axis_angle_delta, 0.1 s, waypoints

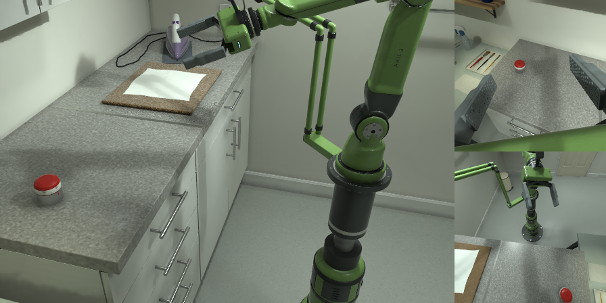R 395 -214 519, 86 -39 -33, -31 -91 29, 104. Camera 784 638 844, -42 -73 -54, -87 50 0

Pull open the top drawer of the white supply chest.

stay
